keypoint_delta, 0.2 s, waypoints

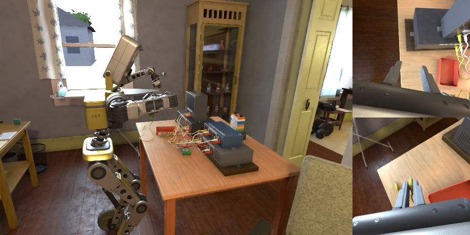R -177 492 1557, 4 75 66, 100 0 -6, 10. L -96 357 1737, 50 87 2, 3 0 -100, 45. Base. Camera 1409, 1 31 95, 100 -2 0

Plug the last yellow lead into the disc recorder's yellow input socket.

R512478459519507492509507487 L500499500 B500500500
